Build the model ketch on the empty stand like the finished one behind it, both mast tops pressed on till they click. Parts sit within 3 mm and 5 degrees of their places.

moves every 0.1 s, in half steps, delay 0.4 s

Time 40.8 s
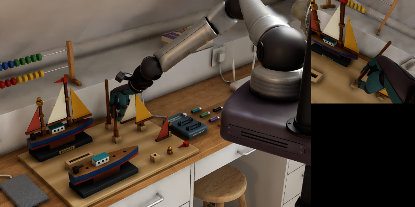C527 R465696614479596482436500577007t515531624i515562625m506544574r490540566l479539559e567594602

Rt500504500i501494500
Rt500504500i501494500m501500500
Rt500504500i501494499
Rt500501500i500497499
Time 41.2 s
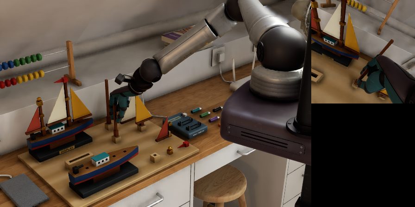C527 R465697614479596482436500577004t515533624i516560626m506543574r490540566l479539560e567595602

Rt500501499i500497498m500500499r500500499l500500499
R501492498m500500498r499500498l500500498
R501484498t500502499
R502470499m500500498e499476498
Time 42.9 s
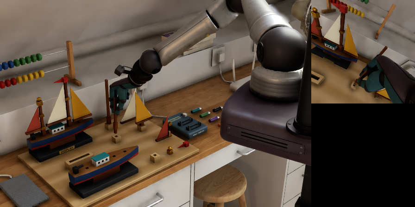C527 R465689614479596482436500577000t515534624i516555625m506544572r490540564l479539558e568589602

R469444367497502497500e462478490
R467450362497504497500e449480487
R467454360e439480484
R466462358497504497500e428488481
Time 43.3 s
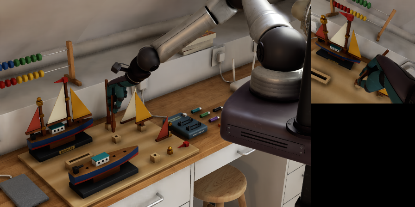C527 R463684606479596482437501577000t515534624i516555625m506544572r490540564l479539558e566585601

R466468358e418492475
R466478356497502497500e411502473
R467490360497502497500e406510468
R470510371e408524468
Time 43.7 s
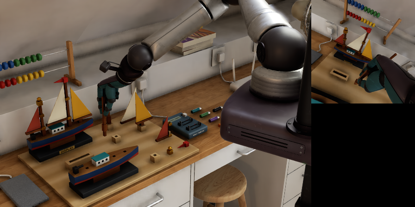C527 R457675585480596481438503579000t515534624i516555625m506544572r490540564l479539558e559581599

R476528392e414532466
R483538426e437538476
R493540458
R498526484
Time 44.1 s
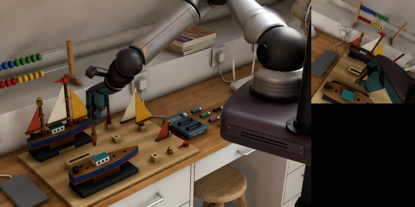C527 R452671562481596480439505579000t515534624i516555625m506544572r490540564l479539558e546581595

R503514495
hold
hold
hold
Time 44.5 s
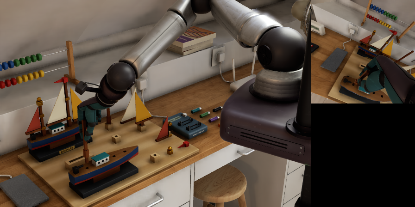C527 R448676547482596480440506580000t515534624i516555625m506544572r490540564l479539558e534586591

hold
hold
hold
R502498501
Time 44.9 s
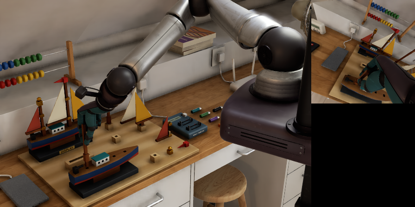C527 R448678547482596480440506579000t515534624i516555625m506544572r490540564l479539558e533587591

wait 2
R502502501
R502506501
R502510501
R502510499
R502510499
R502508499
hold
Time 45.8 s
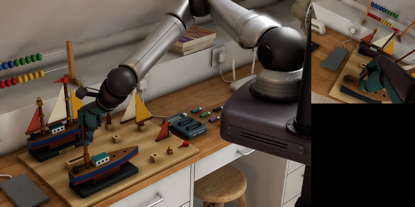C527 R448679547482596480440506579000t515534624i516555625m506544572r490540564l479539558e533587591

hold
hold
R502508499
R502516499
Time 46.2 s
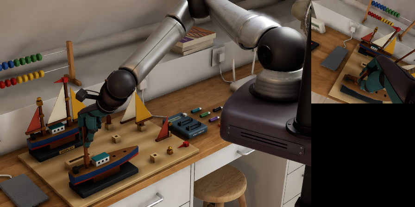C527 R448681547482596479440506579000t515534624i516555625m506544572r490540564l479539558e533589591

R502522499
R502522501
R502516501
hold
hold
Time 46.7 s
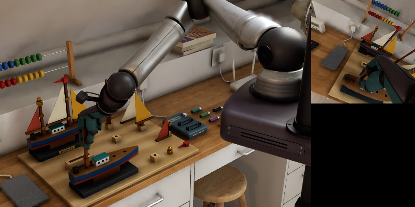C527 R448683547482596479439506579000t515534624i516555625m506544572r490540564l479539558e533589591

hold
Ri500499500r500501499
Rt500498501i500506502m500499504
Rt500486502i500520503m499500519
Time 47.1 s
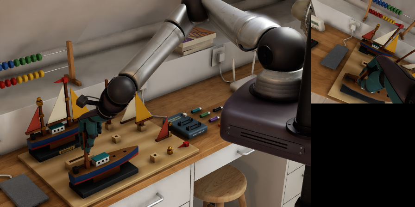C527 R448685547482596479439506579000t515534624i516554625m506544572r490540564l479539558e532591591

Rt500470502i502535502m498526545r500500501
Rt500458498i504541498m499552548r500500502l500500501
Rt500467497i506526498m501560532l500500502
Ri506518496r500500502
Rt500492498m501519500
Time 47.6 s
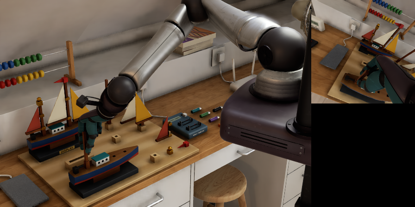C527 R448685547482596479440506579012t515527626i516567628m506542584r490541564l479539558e532591591

hold
Rt500501500i501499500m500498500
R510496507t500511501i500489500m500488500
R524492520t500513501i500489500m500488500e530496517
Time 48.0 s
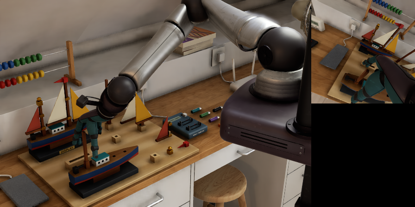C527 R448685547482596479440506579096t515489624i523602625m506602626r490540566l479539560e532591591

R545492543t500514501m500488500e553490527
R564492565t500512500i500491499m500488500e582486539
R577498580497500505500t500513500i500488500m500488500e601484542
R583502587496500509500t500512500i500488500m500488500e621488545
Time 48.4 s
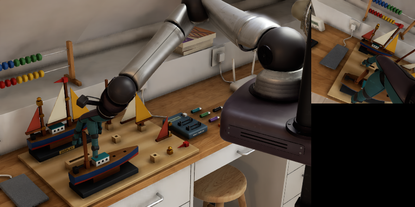C527 R448685548482596479440506579087t515494624i523596627m506598625r490540566l479539560e532591591

R583506589493500512500t500512500i500488500m500488500e632498540
R584508591493498512500t500510500i500488500m500488500e640502533
R582510591493498512500t500509500i500489500m500489500
R582514591493498512500t500508500i500495500m500495500
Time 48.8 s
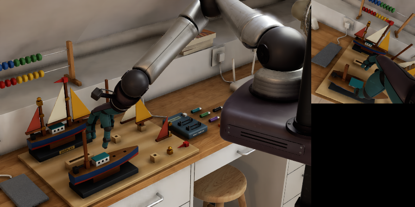C527 R458684558481596479440505579058t515510624i523583625m506583625r490540566l479539560e543589596

R581516589492498515500t500503500i500497500m500497500
R581518589492498515500i501500500e631514499
R581520589492498515500t500500499i500498500m500498500r500500499l500500499e624516492
R580520592493498512500t500501500i500499500m500499500l501500500e617518486
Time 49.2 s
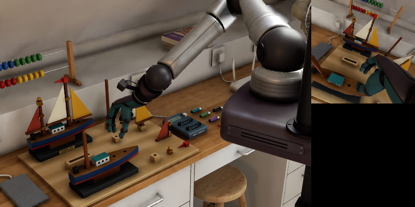C527 R471686573475593475439504579032t515522625i523569625m506569625r490540566l479539560e565589602

R579522590493498512500t500502500l500500499
R577522590493500512500r500500499l500500499
R577526590494500514500r500500501l500500501
R577528589494498514500r500500501l500500501
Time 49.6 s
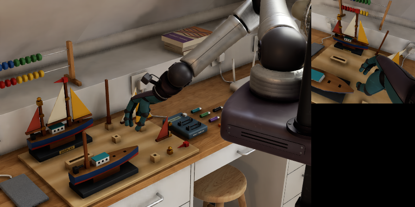C527 R484689587467590471437503578028t515525624i524568625m506567625r490540566l478539559e586591602

R577532589494498514500
R576534587493498512500
R574540585
R568546581497500505500
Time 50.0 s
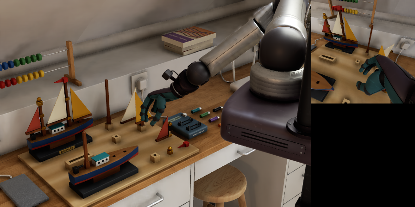C527 R496692602461586467437501577026t515526624i524567625m506567625r490540566l478539559e603594599

R556548565
R540546547
R524534526
hold
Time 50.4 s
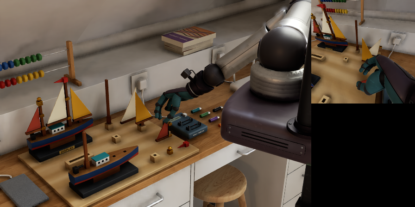C527 R508698617456582464436500577026t515526624i524567625m506567625r490540566l478539560e612598596

hold
hold
hold
hold
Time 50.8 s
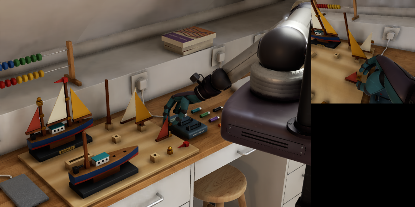C527 R514705625456582463436500577026t515526624i524567625m506567625r490540566l478539560e614604595

hold
R499498496
R496498495
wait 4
R496504493
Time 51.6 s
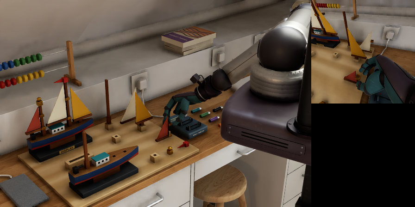C527 R514706625456582463436500577026t515526624i524567625m506567625r490540566l478539560e614605595

R488510487t500501500i500499500
R479520479t500505499i500498499m500498499r500500499l501500499
R472526473t500503500i500497500m500497500r500499500l501500500
R472526475t500505499i500498500m500497499r500500499l501500499
R477522477t501508498i499496499m500496499r500500497l500500498
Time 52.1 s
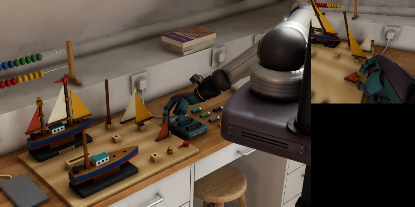C527 R514706624456582463436500577026t515526624i524567625m506567625r490540566l478539560e613605595

Rt500501500i500499500m500499500r500501500l500501500
R493506491t500504499i500498499m500498499r500500499l500500499
Rt500497501i500501501m500501501r500500502l500500501
Rt500504499i500498499m500498499r500500499l500500499
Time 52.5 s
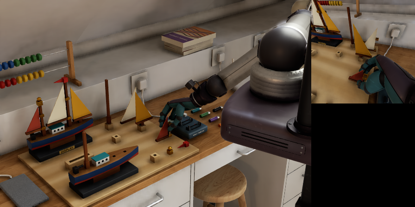C527 R509710621456582463436500577018t515531624i524565625m506564625r490540566l479539559e612609595

Rt500500501i500498501m500497501r500500501l500500501
Rt500501501i500497500r500500501
Rt500500501m500497501
Rt500502500i500496500m500496500
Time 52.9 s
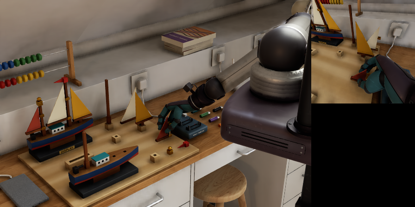C527 R508712619456582463436500577014t515534623i523563625m506563625r490540565l479539559e611612595

Rt500504500m500495500
Ri500496500m500495500
Rt500503500i500495500m500495500
Rt500503500m500495500
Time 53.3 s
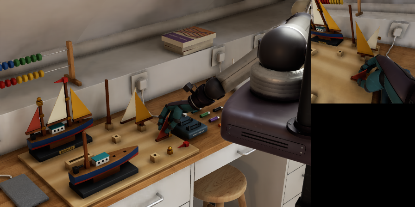C527 R508712619456582463436500577010t515535624i523560625m506559625r490540566l478539559e611612595

Rt499500500i500495500m501500500
Rt500501500i500499500m500499499
Rt500507498i499498499m500496498r500500499l501500499
Rt501513496i499496498m499493497r500500497l501500497
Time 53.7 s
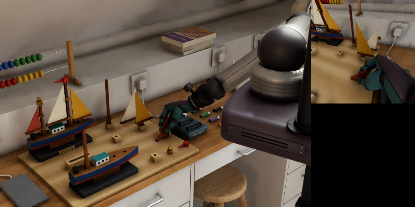C527 R508712619456582463436500577001t515538624i523555625m506554626r490540566l478539559e611612595

Rt501514494i499495497m499493496
R501498498t502514495i499493498m499492497r500500497
R501492498m500492496r500500497l501500498
R501482498l501500498
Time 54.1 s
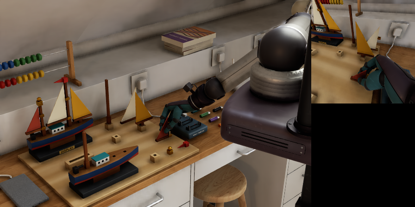C527 R508712620456582463436500577001t515538624i523554626m506553625r490540566l478539559e611612595

R501468498r500500497l500500498
R499458498i499495497r500500497l500500498
R499458498
R499466498r500501497l500501498
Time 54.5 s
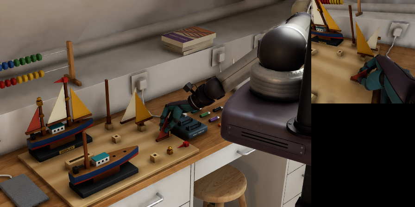C527 R508711619456582463436500577000t515539624i524553625m507553626r490540562l479539556e611612595

R501478498
hold
Ri498494498r499501499l500501499
hold
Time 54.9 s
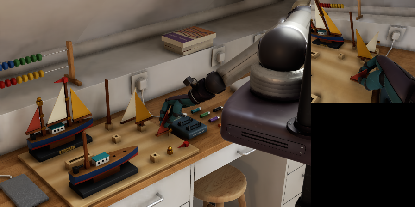C527 R508705619456582463436500577000t516539624i524553625m507552625r490540559l479539553e612606595

hold
R493484491r500502499l500501499
R486466481
R465442458
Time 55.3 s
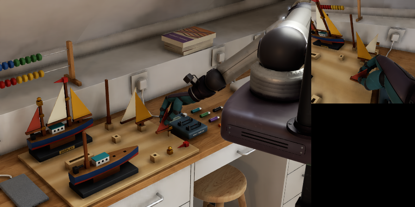C527 R508704619456582463436500577000t516540624i524553625m507552625r490541557l478541552e612604596

R449426435502498499500
R431420416
R424420405
R420424400502500501500e468470511
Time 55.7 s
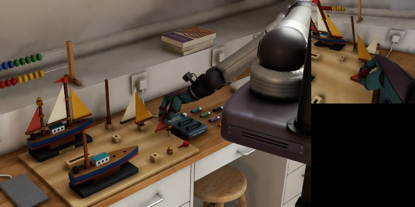C527 R507701618456582463436500577000t516540624i524553625m507552625r490543556l478542551e612603596

R418428399502500501500e462482513
R417432397502498501500
R416434395502498501500
R414436393502498501500
